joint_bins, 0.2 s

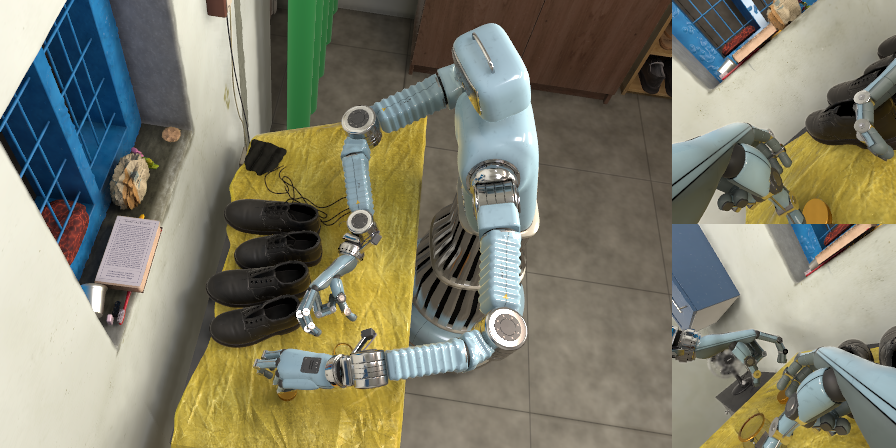R joints 90 3 -79 83 2 -31 147, 452 432 815, -44 82 -38, 88 47 0, 74, tips 16 44 128, 25 134 127, 6 134 127, -9 63 71, -21 61 63. L joints -2 85 26 78 107 -54 -32, 544 563 817, 0 0 -100, -98 18 0, 67, tips 16 -47 128, 26 -131 127, 6 -131 127, -9 -63 72, -20 -61 63. Torso joints 199. Camera 518 1062 2195, -4 -55 -84, -100 -4 7

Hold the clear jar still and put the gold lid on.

125 121 128 121 124 129 127 157 128 133 129 128 125 129 128 126 128 128 128 126 128 128 126 131 124 123 126 127 130 124 144 128 123 128 128 130 128 128 130 128 127 128 125 127 128 126 128
